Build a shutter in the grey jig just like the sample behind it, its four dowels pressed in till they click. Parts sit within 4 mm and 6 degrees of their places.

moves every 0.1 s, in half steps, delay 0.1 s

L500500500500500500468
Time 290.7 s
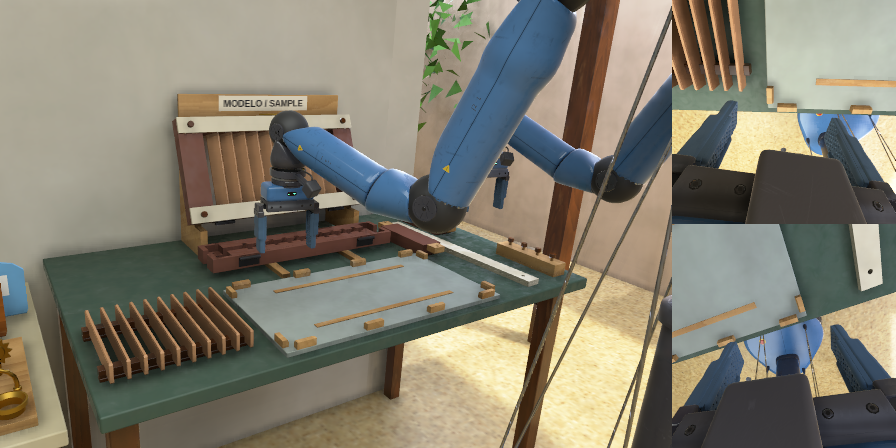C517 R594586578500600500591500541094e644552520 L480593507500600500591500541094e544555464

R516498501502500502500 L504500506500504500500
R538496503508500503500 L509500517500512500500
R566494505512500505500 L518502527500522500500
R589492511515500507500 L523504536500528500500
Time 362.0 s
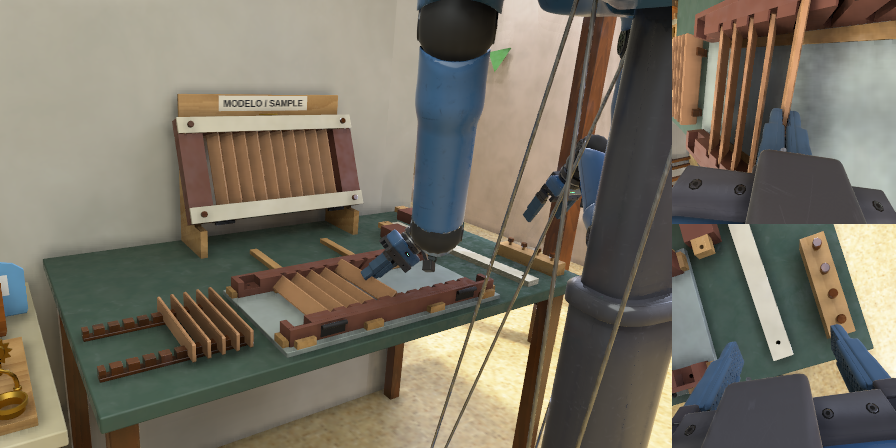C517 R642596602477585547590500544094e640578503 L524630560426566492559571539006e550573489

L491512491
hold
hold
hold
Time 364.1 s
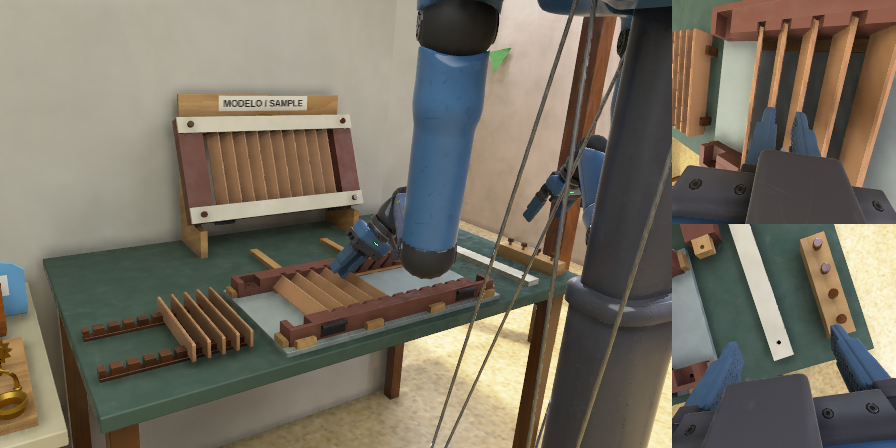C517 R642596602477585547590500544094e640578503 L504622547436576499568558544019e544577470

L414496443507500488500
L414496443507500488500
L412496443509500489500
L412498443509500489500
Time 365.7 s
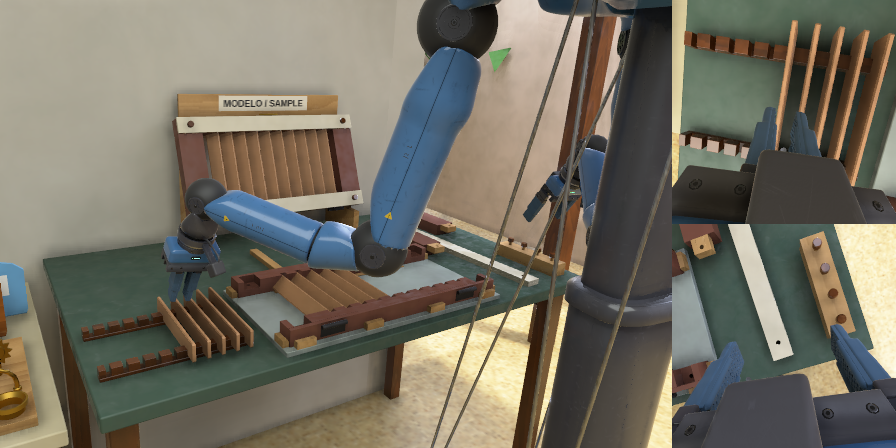C517 R642596602477585547590500544094e640578503 L426618497471593522583514553019e522575465

L416494445509500489500
L424494450507500488500
L443494461505500490500
L462494473504500494500
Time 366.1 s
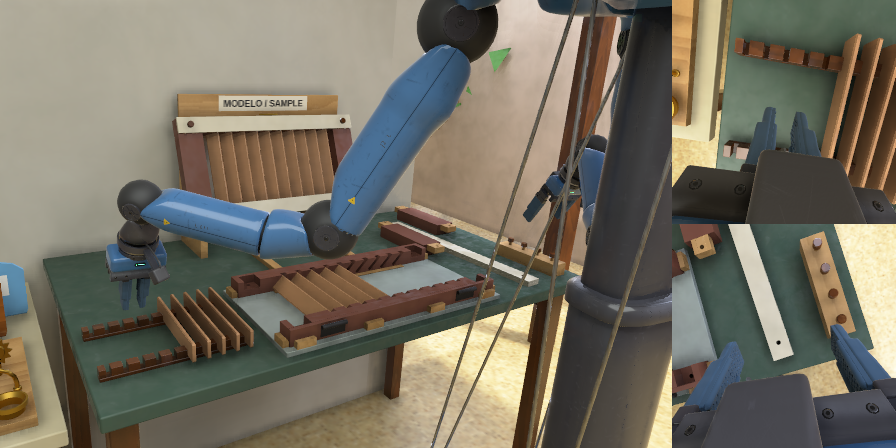C517 R642596602477585547590500544094e640578503 L408617485480594527584503554019e502568463

L481496487
hold
L500498500
hold
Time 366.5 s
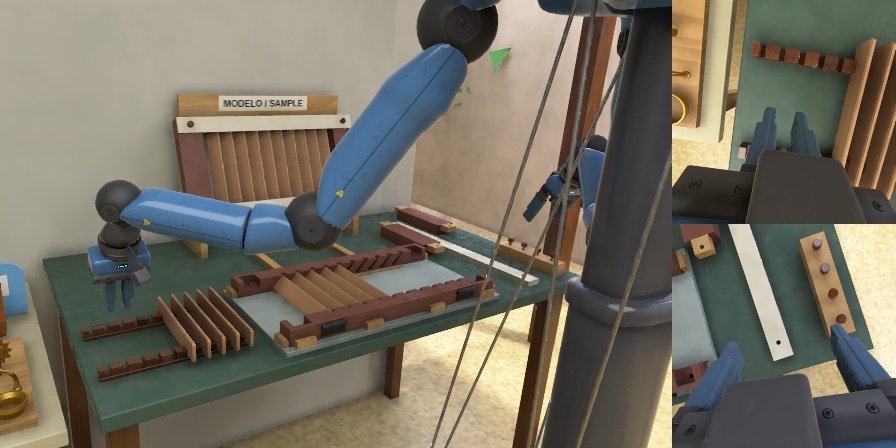C517 R642596602477585547590500544094e640578503 L404617483481594529584500554019e495564461

B500499500
B501491500
B503477500
B505462500
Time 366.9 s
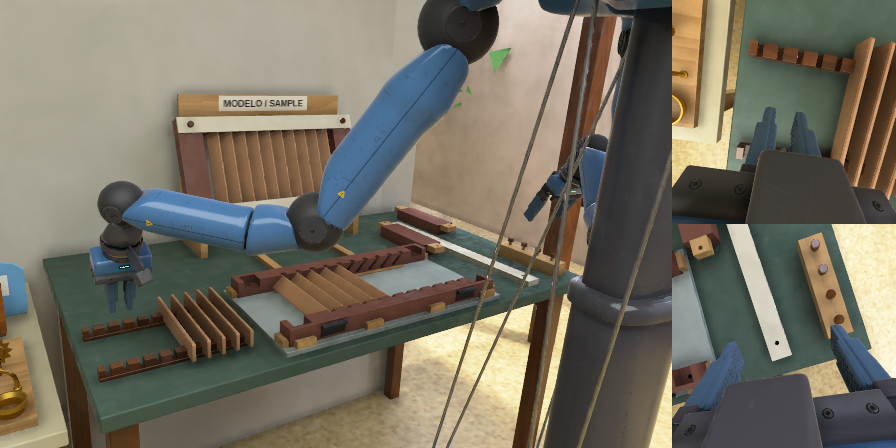C517 R644595603478585547590499543094e641578504 L406618484481594529584500554019e496564462

B506453499
B507451499
B506456499
B504467500
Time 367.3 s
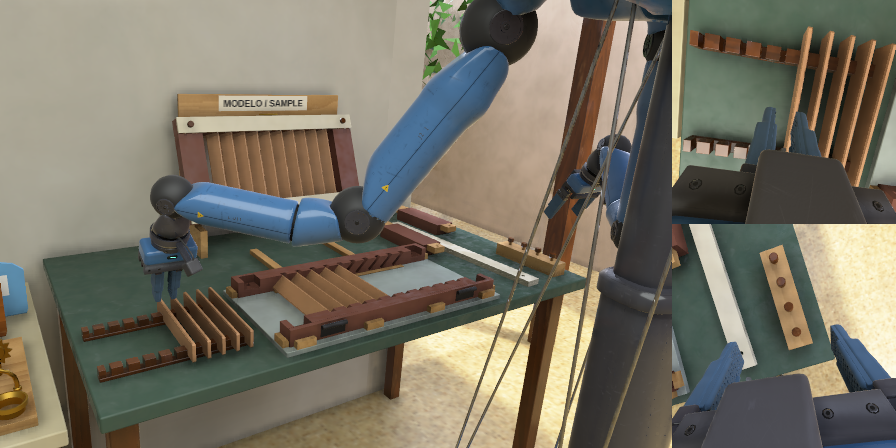C517 R663596615477585547590500543094e657578514 L425616497481594529584501554019e512564473

B502483500
hold
hold
hold
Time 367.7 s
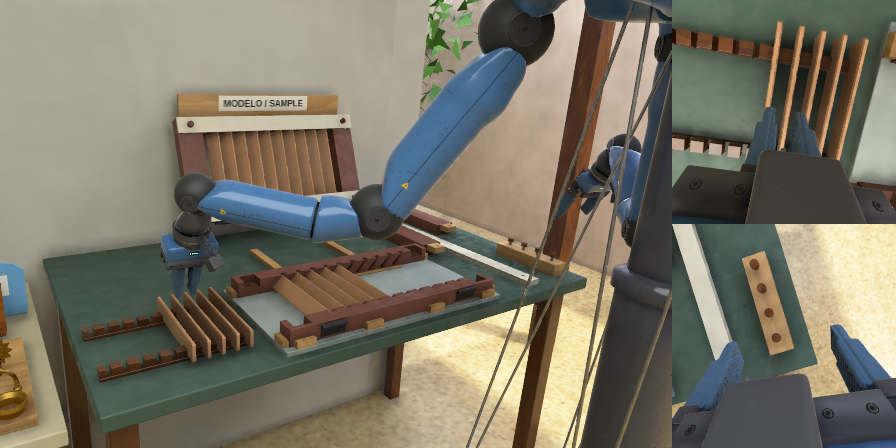C517 R668596618477585547590500543094e666578519 L430617500481594529584501554019e521564478

hold
hold
hold
hold
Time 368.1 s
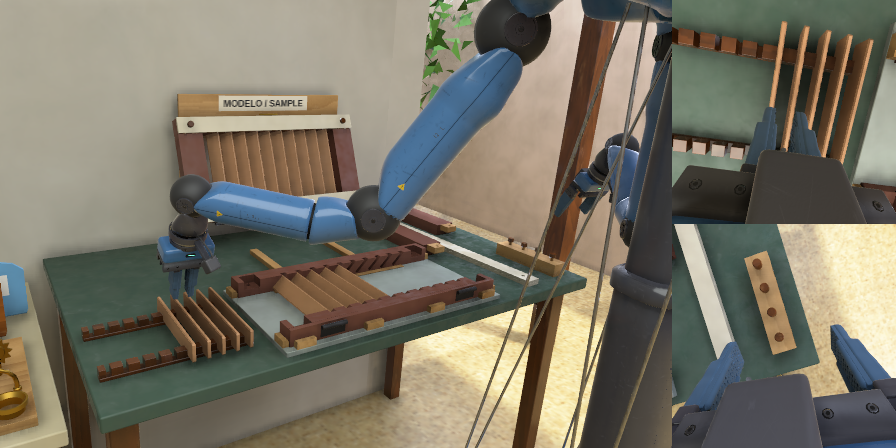C517 R668596618477585547590500543094e665578519 L430617500481594529584501554019e520564478

hold
hold
L498504498
L494516496
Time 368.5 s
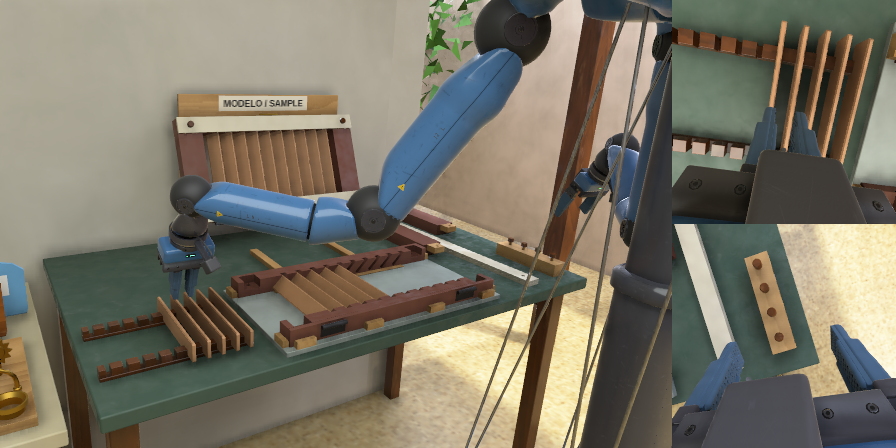C517 R667596618478585547590500543094e665578519 L429617499481594529584500554019e520564478

L489530491
L485542489
L485550489500498500500
L490548493
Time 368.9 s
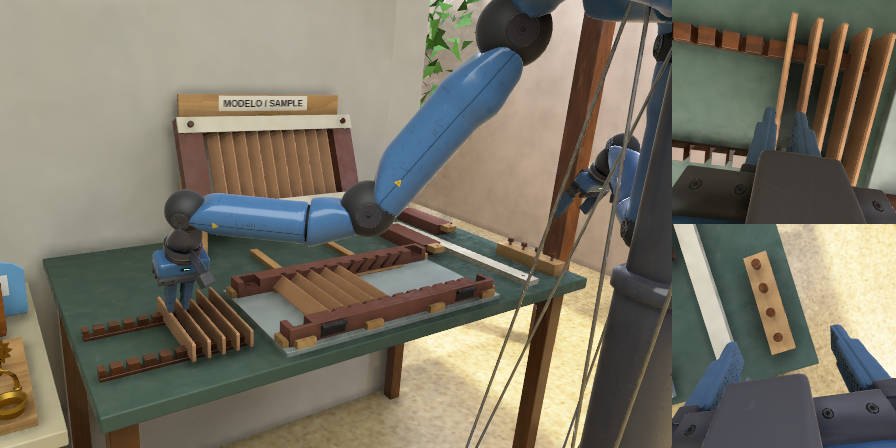C517 R668596618477585547590500543094e665578519 L427625498481594529584500554019e517562477

L498540498500500500481
L500528498
L500516500
L502508500
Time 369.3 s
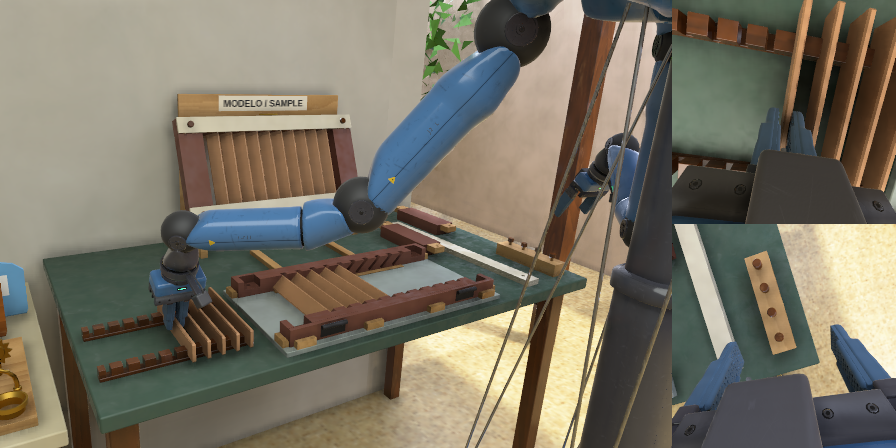C517 R668596618477585547590500543094e665578519 L426633497482594529584500554008e515560477

hold
hold
hold
L498486498
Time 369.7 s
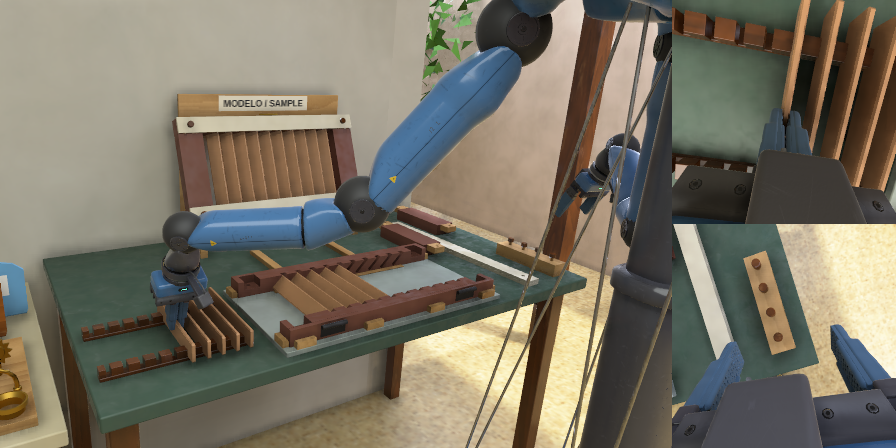C517 R668596618477585547590500543094e665578519 L426633497481594529584500554006e515560477

L498466498
L498448500
L502440502
L527450516498500504500
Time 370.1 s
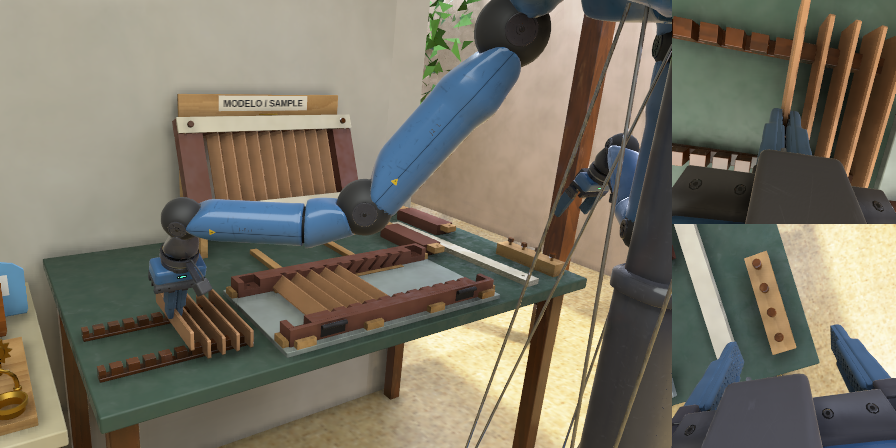C517 R667596618478585547590500543094e665578519 L425625497481594529584501554006e516561477

L552464532493500508500
L571482546491500511500
L582496554493500513500
L586502557493500513500
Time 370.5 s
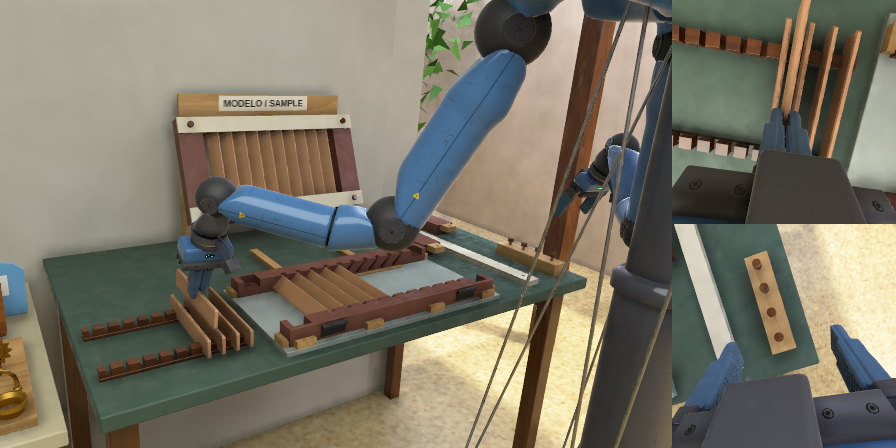C517 R668596618478585547590500543094e665578519 L438619505474594524583509554006e529569480

L586502557491500513500
L584504555491500513500
L584504555491500515500
L586502555491500515500
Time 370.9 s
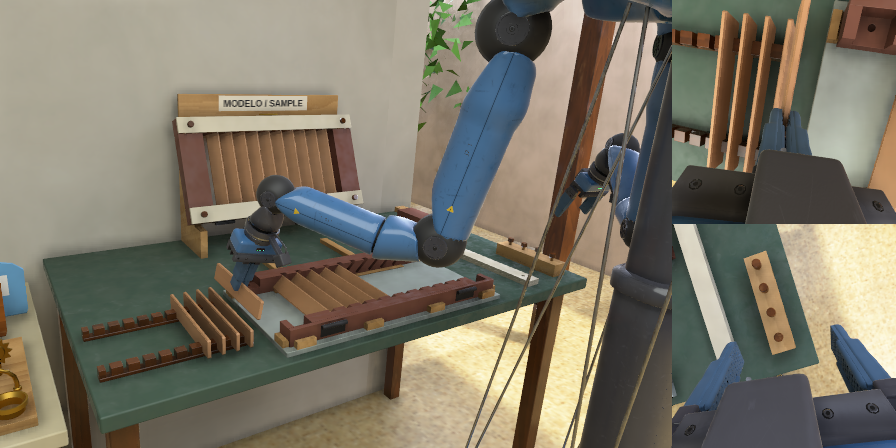C517 R668596618478585547590500543094e665578519 L457619517464592517582522553006e550576481

L584502555493502513500
L584502555493502513500
L584502553491500513500
L584502553491500513500
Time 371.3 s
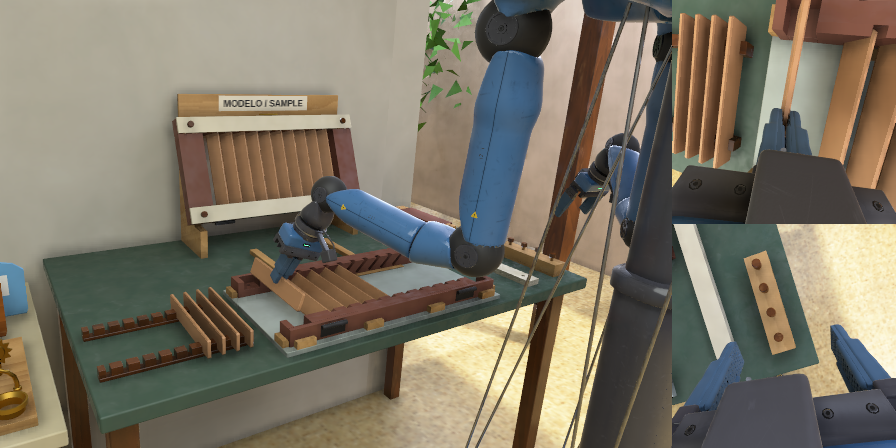C517 R668596618478585547590500543094e665578519 L476620529453588511578535551006e566578477

L584502555491500513500
L582502554491500513500
L584502555493500513500
L584502555493502512500
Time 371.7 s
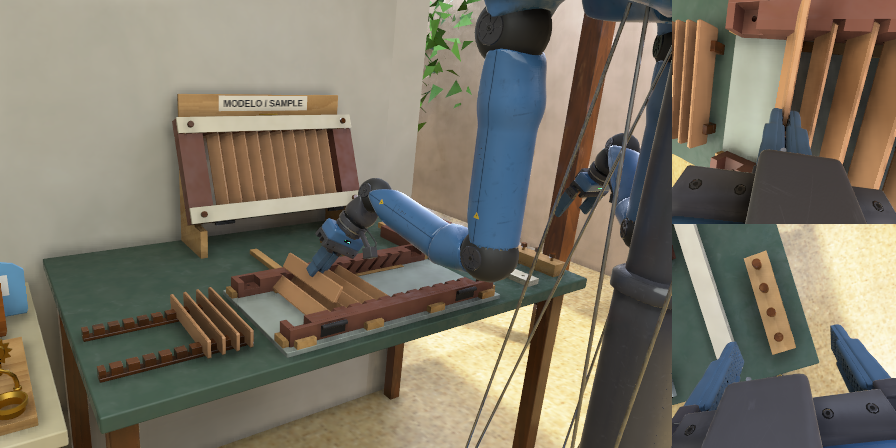C517 R668596618478585547590500543094e665578519 L495620541444582505573548548006e571578472

L584502555491502511500
L584502557489500513500
L584502557491500513500
L584502555491500511500
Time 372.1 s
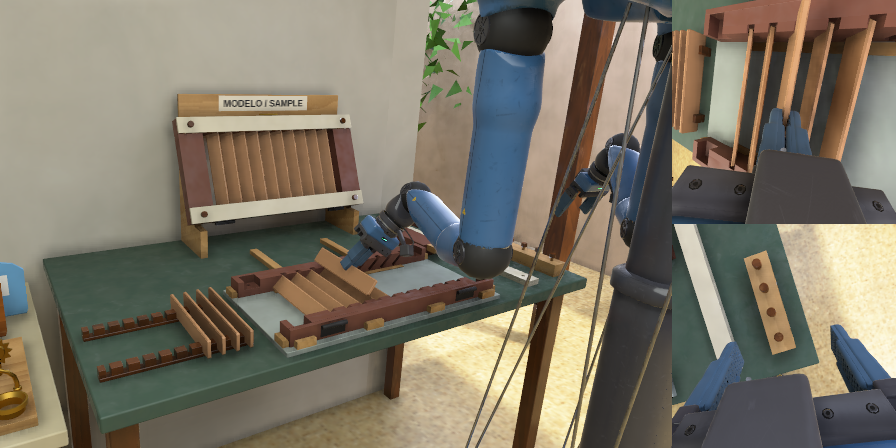C517 R668596618478585547590500543094e665578519 L514620554435576500568559544006e569578475

L584502555489500511500
L582502554489498511500
L574502550491498511500
L554508534493500508500
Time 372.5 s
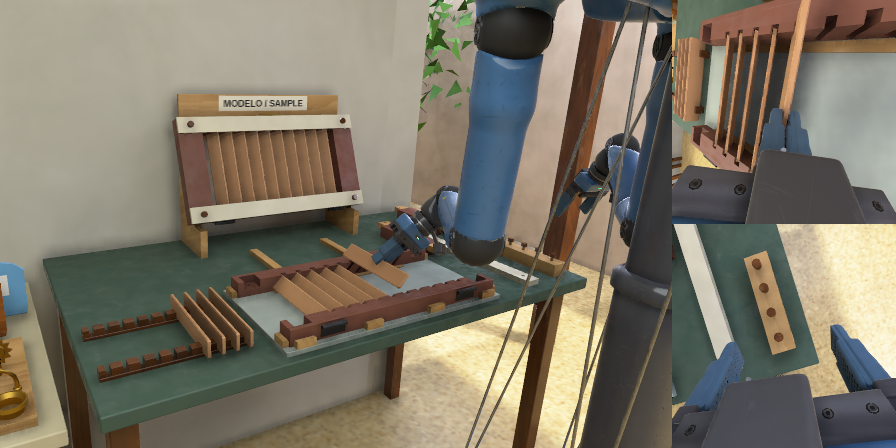C517 R668596618478585547590500543094e665578519 L533620566427568494561568540006e569577487

L531514520496500504500
L513510509
hold
hold
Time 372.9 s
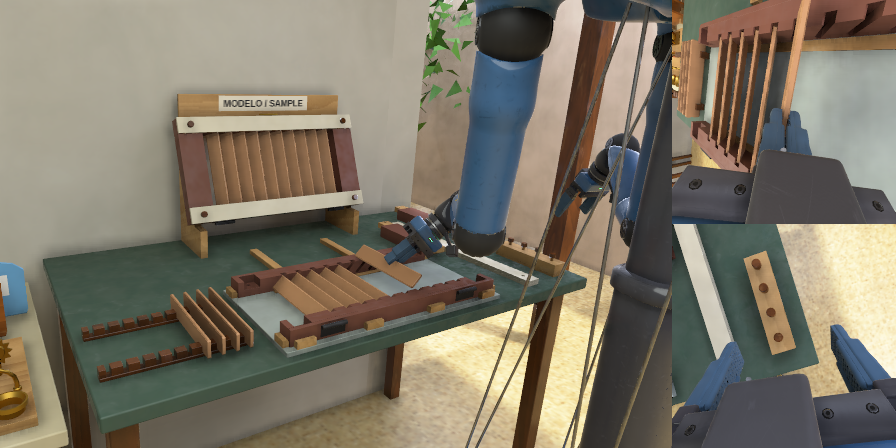C517 R668596618477585547590500543094e665578519 L539622570425566492559571539006e571576496

hold
L494506498
L490512495500502500500
L488512493
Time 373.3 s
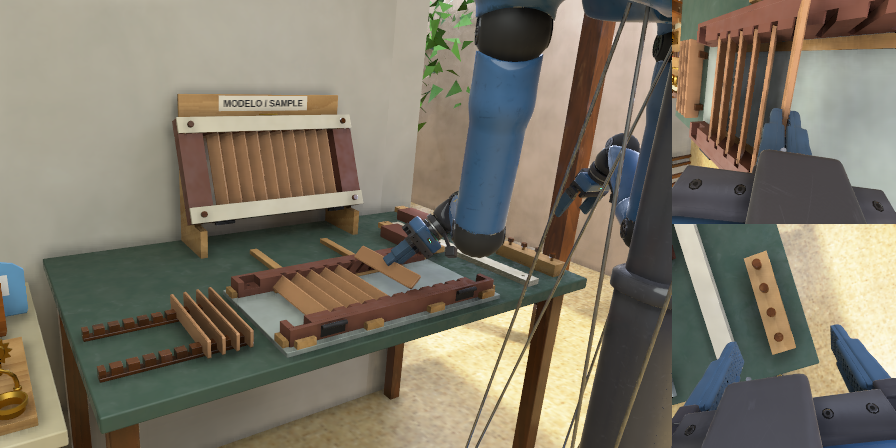C517 R668596618477585547590500543094e665578519 L538623569425566492559571539006e571576495

L487512491
L485516489
L483520489
L481524487
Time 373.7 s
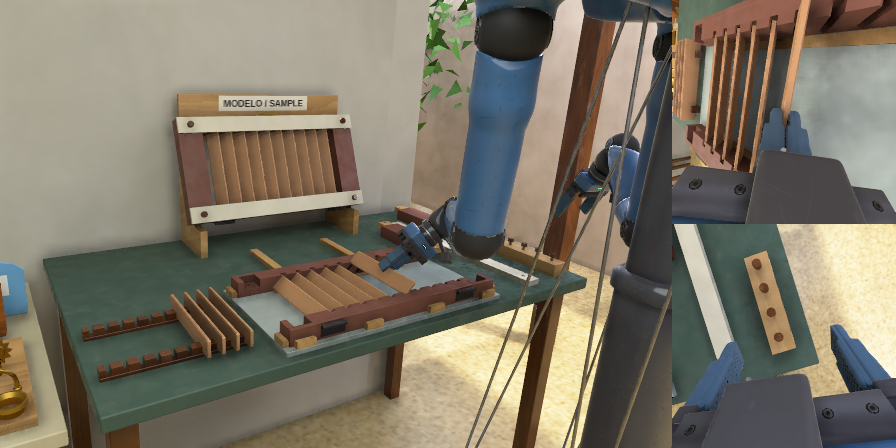C517 R668596618477585547590500543094e665578519 L535627567425566493559571538006e570576493

L479526486
L479522486
L483518489
L490512493
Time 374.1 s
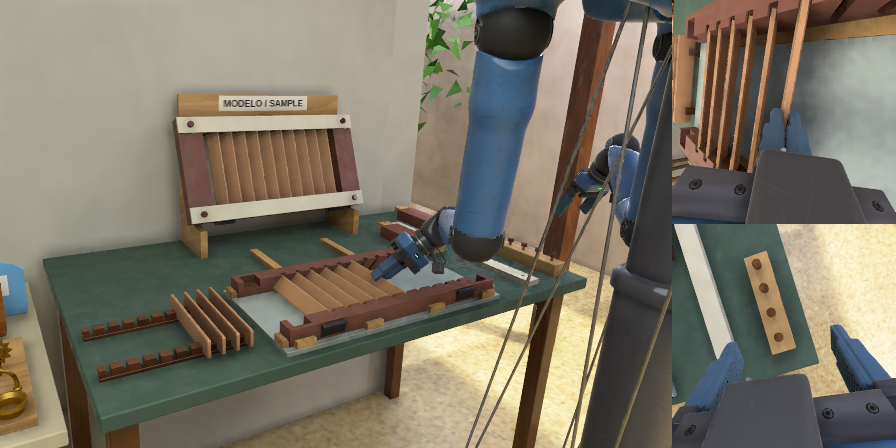C517 R668596618477585547590500543094e665578519 L530632564425566493559571538006e569577491

hold
hold
hold
L498504498500500500513
hold
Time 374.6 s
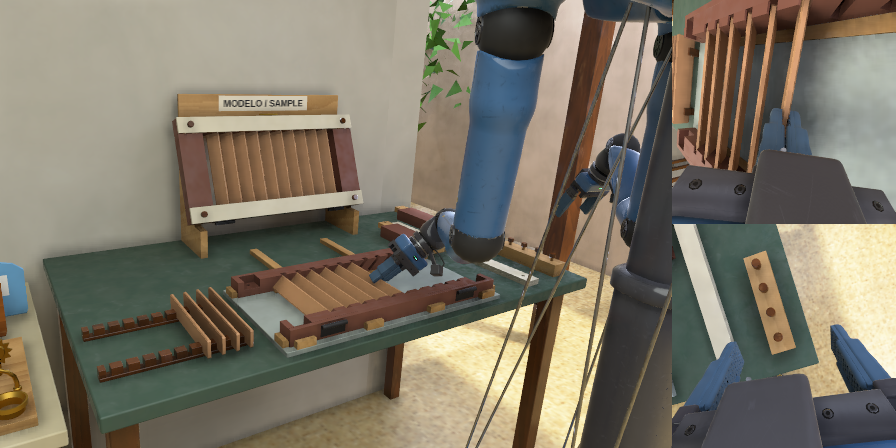C517 R668596618477585547590500543094e665578519 L530633564425566493559571538006e569577490

hold
hold
L502496500
L515480509
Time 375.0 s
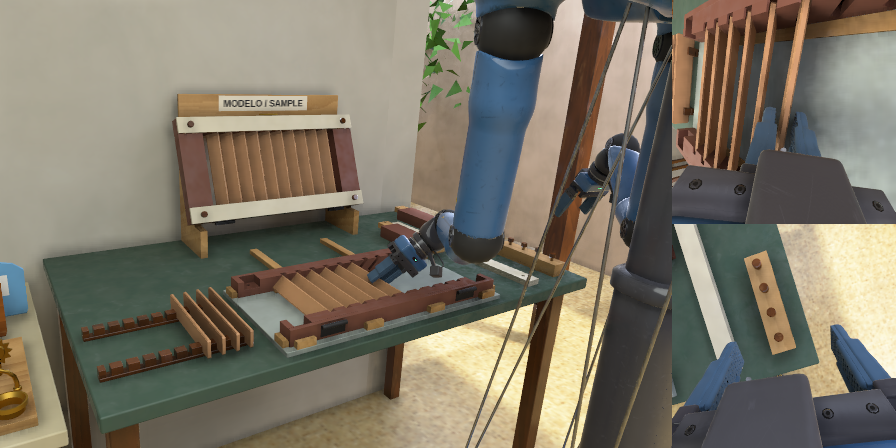C517 R668596618477585547590500543094e665578519 L529633564425566493559571538019e569577490

L527464516
L519454513504500496500
L500452502507500492500
L462468475507500488500
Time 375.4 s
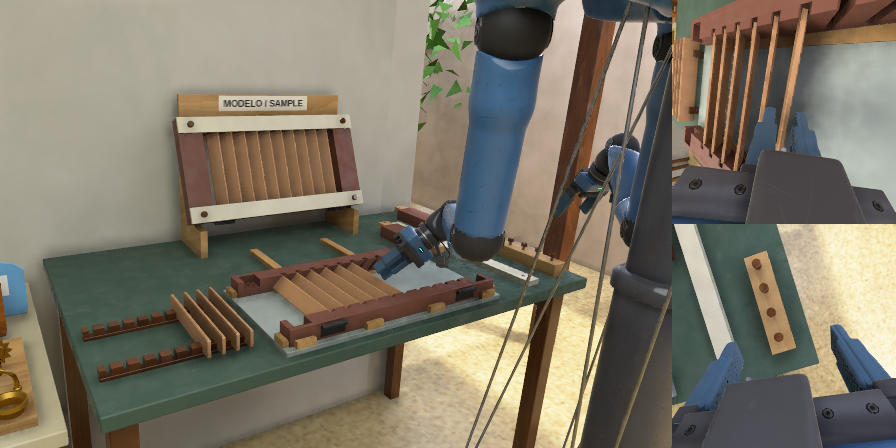C517 R668596618477585547590500543094e665578519 L533626566426567494560570539019e570577491

L427488452507500485500
L414496443509500485500
L414496443511500487500
L416496445511500487500
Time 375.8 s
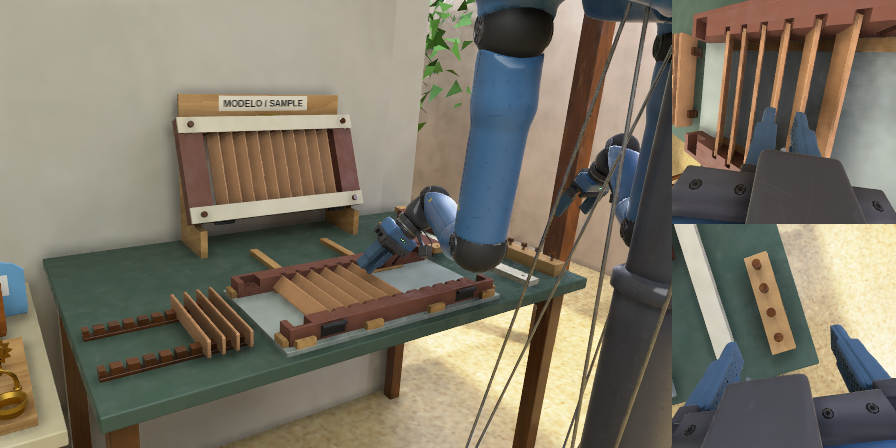C517 R668596618477585547590500543094e665578519 L520622558434575498567560543019e568578480

L416496447509500485500
L416496445509500485500
L416498445509500487500
L414498445509500487500
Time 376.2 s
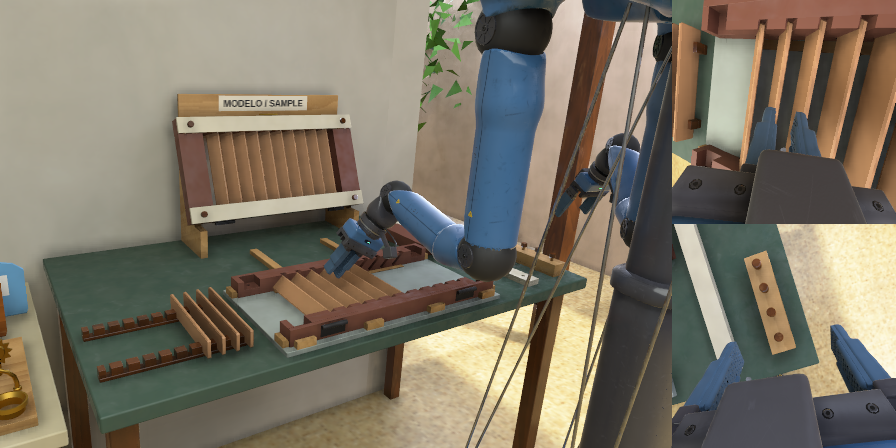C517 R668596618477585547590500543094e665578519 L501621546444582505574548547019e570578472

L414496443511498485500
L414496445511498485500
L414496447509500485500
L414496445509500485500
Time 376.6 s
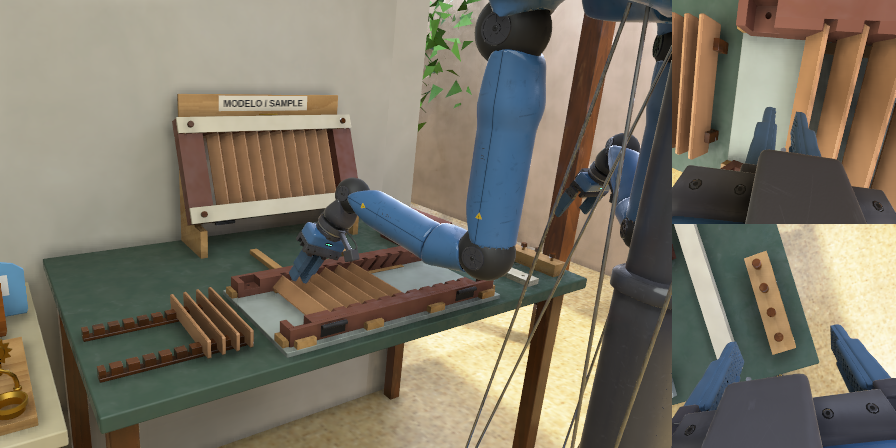C517 R668596618477585547590500543094e665578519 L482621533454588512579535551019e569578474

L416494445509500487500
L416494445509500487500
L416496445509500485500
L414496443509500485500
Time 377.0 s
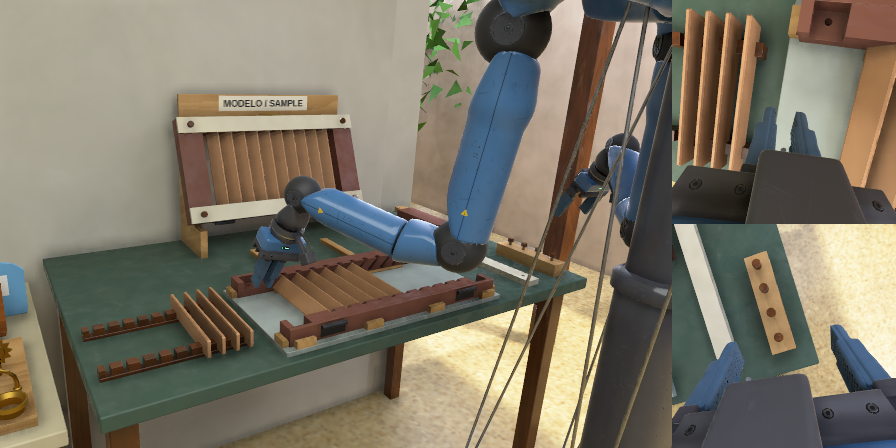C517 R668596618477585547590500543094e665578519 L463620521464591519582521553019e557577480

L416494445509498485500
L420494448509498485500
L427494452507500487500
L445494462505500490500
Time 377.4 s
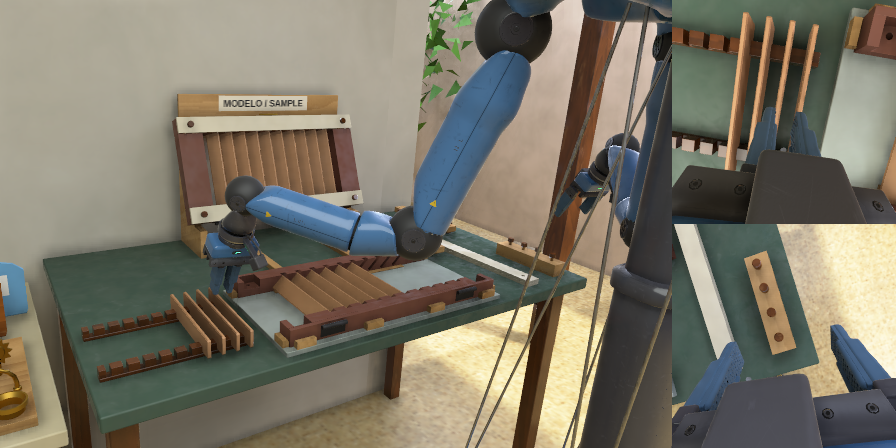C517 R668596618477585547590500543094e665578519 L444619509476593526584507554019e537572480

L462494475504500494500
L481496488502500496500
hold
hold
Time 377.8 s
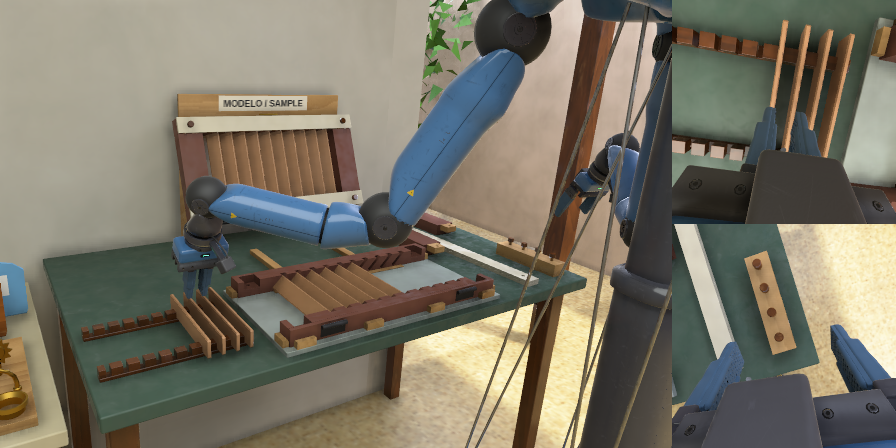C517 R668596618477585547590500543094e665578519 L435618503482594529584500554019e525567479

hold
hold
hold
hold
hold
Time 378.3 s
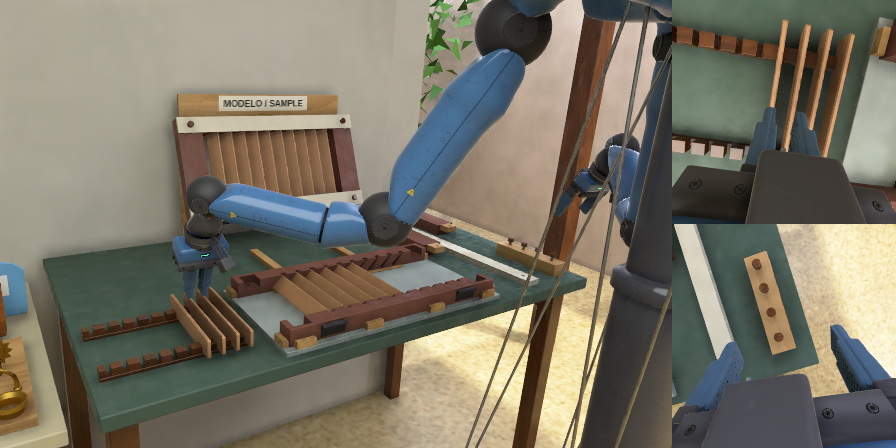C517 R668596618477585547590500543094e665578519 L435618503481594529584500554019e525567479

L494514498
L488532493
L487542491
L487544491
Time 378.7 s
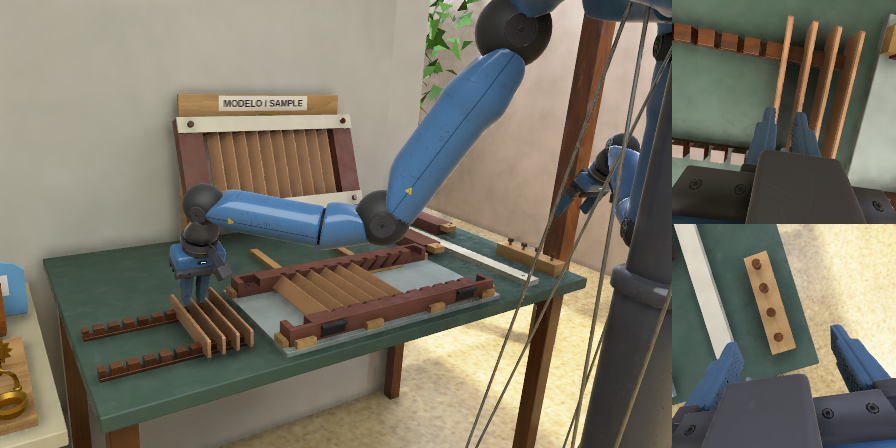C517 R668596618477585547590500543094e665578519 L433623502481594529584500554019e524566479

L492542493
L498536498500500502481
L502528500
L502518500
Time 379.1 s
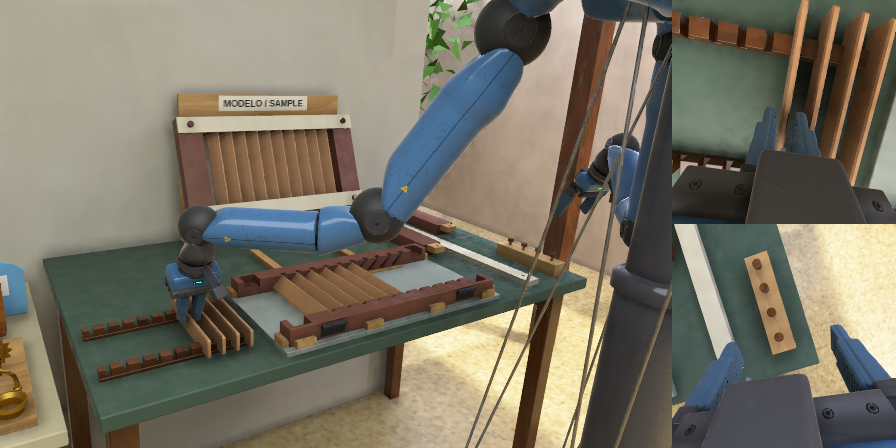C517 R668596618477585547590500543094e665578519 L432632501481594529584500554019e522565478

L500508500
hold
hold
L500484500
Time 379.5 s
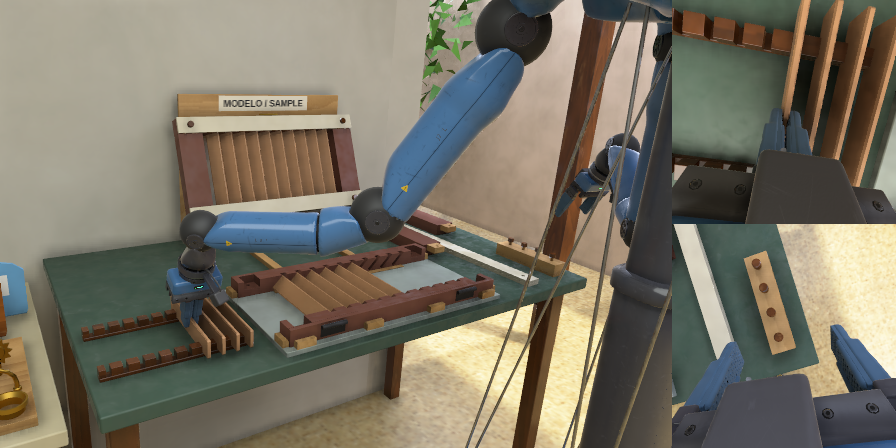C517 R668596618477585547590500543094e665578519 L432634501481594529584500554006e522565479

L500464500
L500448500
L504442502
L527452518498500504500
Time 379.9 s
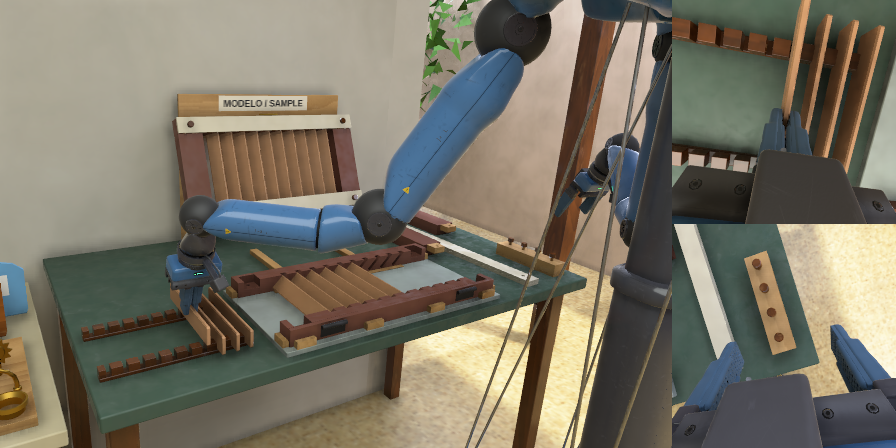C517 R668596618478585547590500543094e665578519 L432625501481594529584501554006e523566478

L554468534493500508500
L573486548491500511500
L582498554491500513500
L586502557491500513500
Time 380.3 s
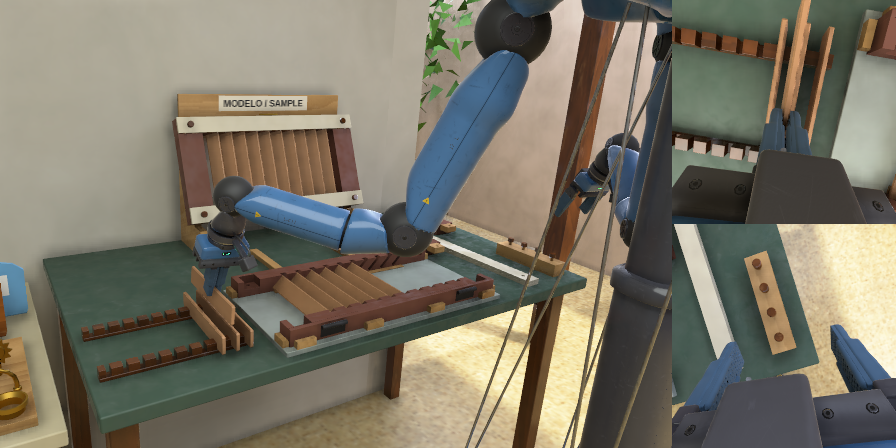C517 R668596618478585547590500543094e665578519 L445619510474594524584509554006e535572481

L586502555493500513500
L586504555493500513500
L586504555491500513500
L584502555491500513500
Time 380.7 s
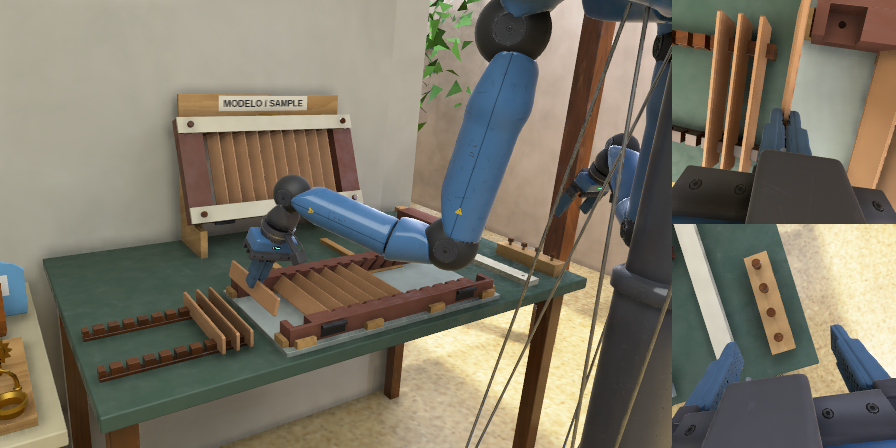C517 R668596618478585547590500543094e665578519 L464620522464592517582522553006e556577480

L584502555491502513500
L586502555491502513500
L586502557493500513500
L584502557493500513500
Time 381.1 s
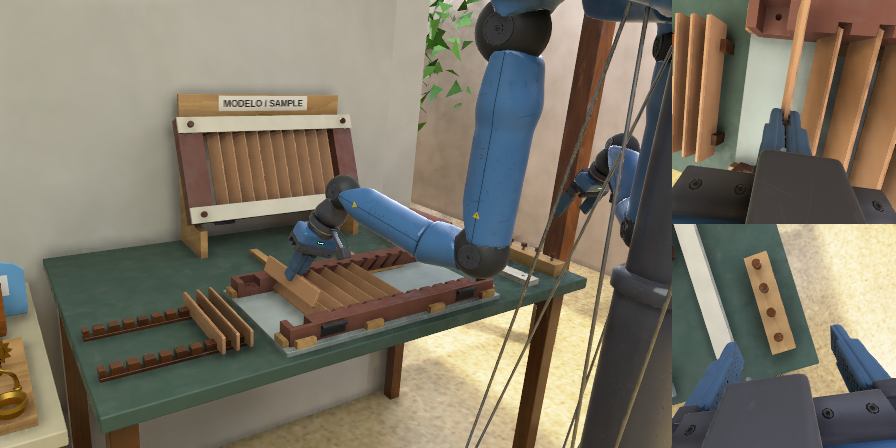C517 R668596618478585547590500543094e665578519 L483620534454588511578535551006e568578475

L584502555491500513500
L586502555491500513500
L586502557491500513500
L584502557491500511500
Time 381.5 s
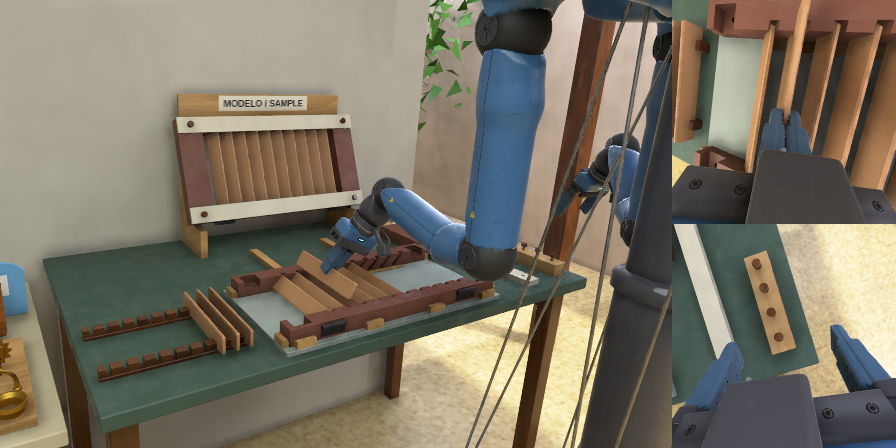C517 R668596618478585547590500543094e665578519 L503620547444583505573547549006e570578472

L584502557491500511500
L586502555491500513500
L586500555491500513500
L586500557489500511500
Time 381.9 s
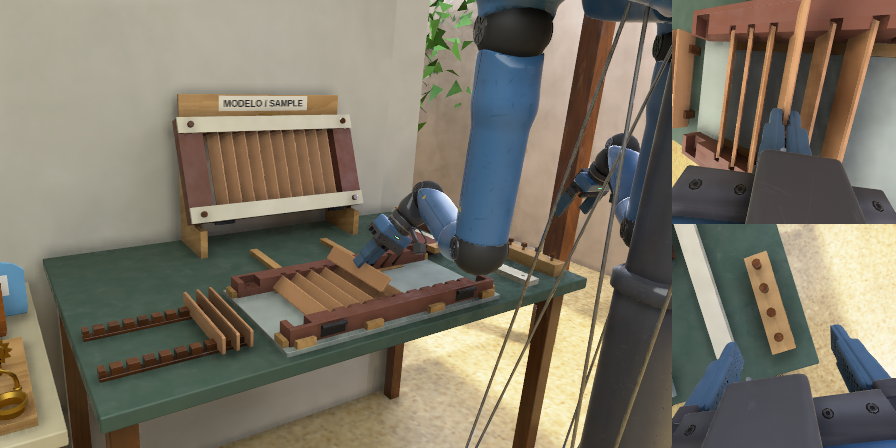C517 R668596618478585547590500543094e665578519 L522620559435576499567558545006e568578479

L586502557489500511500
L582502554491500511500
L574500550491500509500
L555506536493500508500
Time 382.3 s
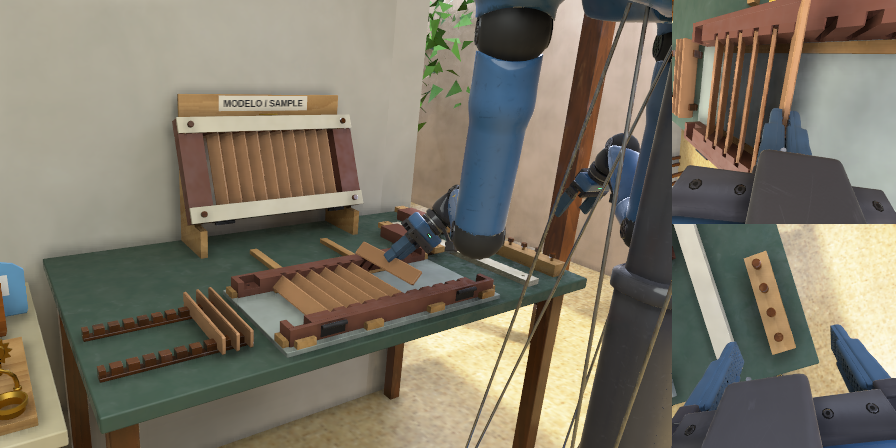C517 R668596618478585547590500543094e665578519 L541621571427569494561568541006e571576494

L533512521496500504500
L513510509
hold
hold
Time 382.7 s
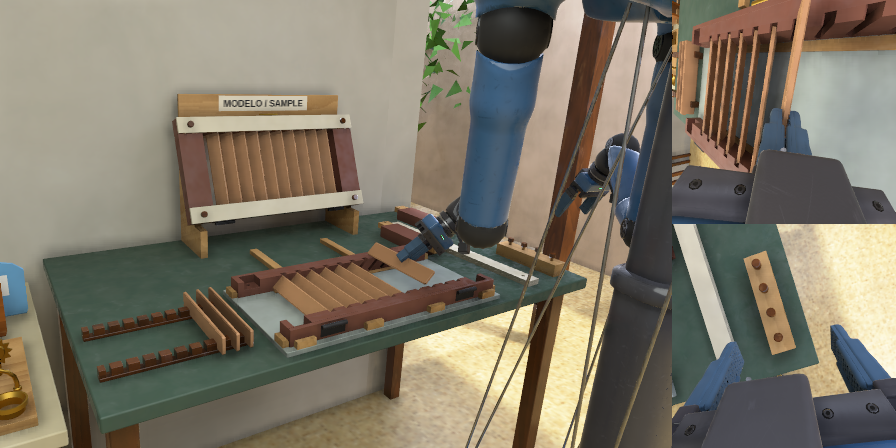C517 R668596618477585547590500543094e665578519 L547622576426566492559571539006e574574502

hold
L496504498
L490510493
L489514491502502502500
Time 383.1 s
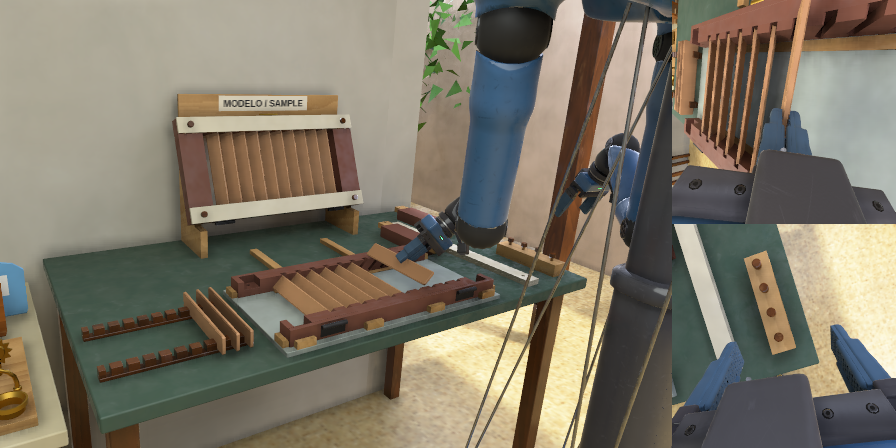C517 R668596618477585547590500543094e665578519 L546623575426566492559571539006e574574502

L487514491
L485516489500500500500
L483520489
L479524486
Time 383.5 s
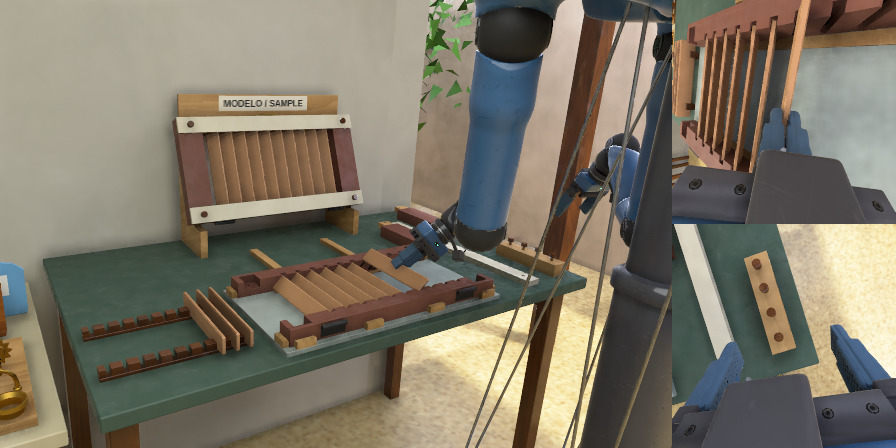C517 R668596618477585547590500543094e665578519 L543627573425566493559571539006e573574500

L479526486
L479524486
L481520487
L488512493
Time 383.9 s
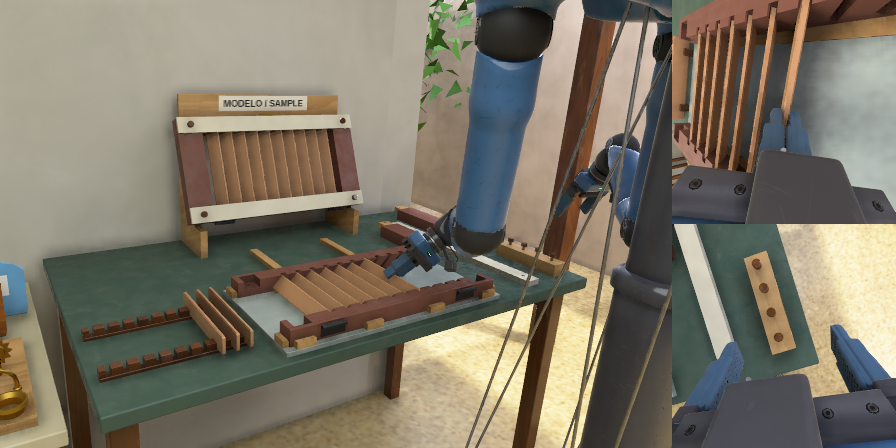C517 R668596618477585547590500543094e665578519 L538632570425566493559571539006e572575497

hold
hold
hold
L496504498500500498513
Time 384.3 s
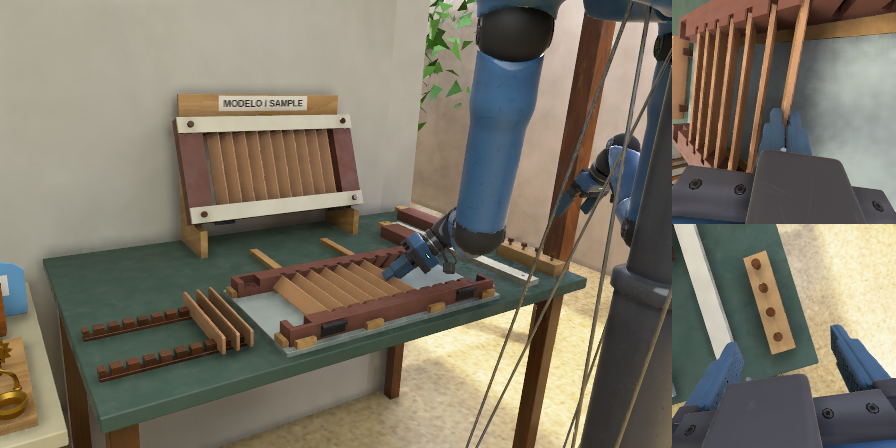C517 R668596618477585547590500543094e665578519 L538633570425566493559571539006e571575497

hold
hold
hold
hold
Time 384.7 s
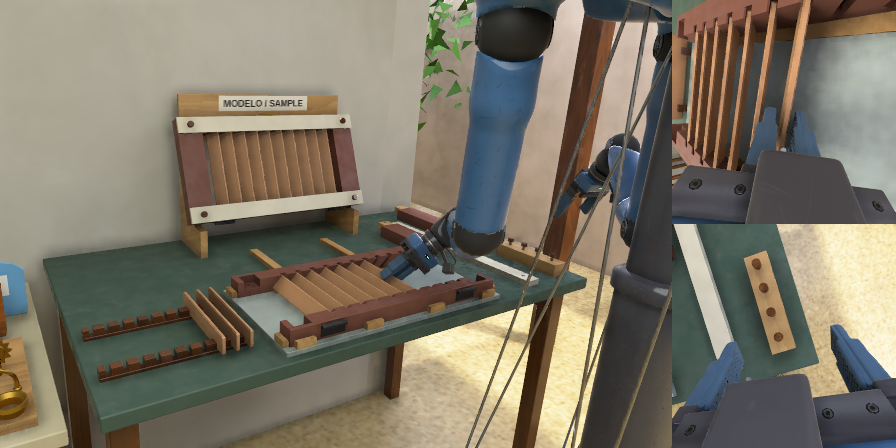C517 R668596618477585547590500543094e665578519 L538633569426566493559571539019e571575497

hold
L504496500
L517482509
L527464518
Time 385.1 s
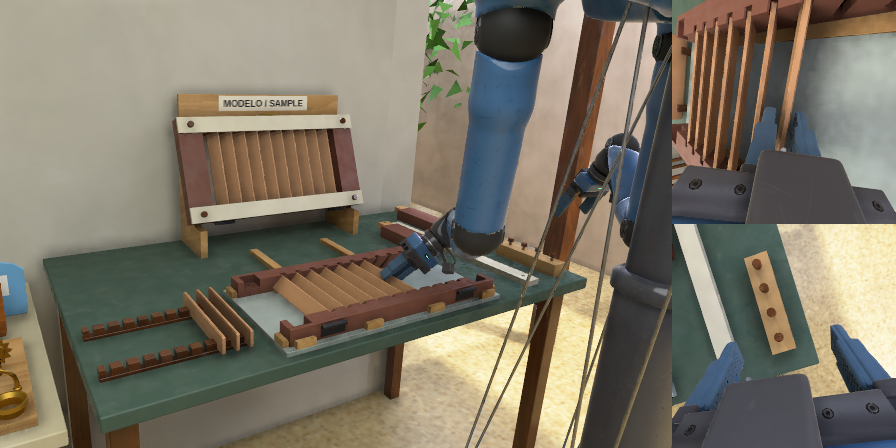C517 R668596618477585547590500543094e665578519 L538633570426566493559571539019e571575496

L519452513502500498500
L498452500505500492500
L460470473507500488500
L425488452509500487500
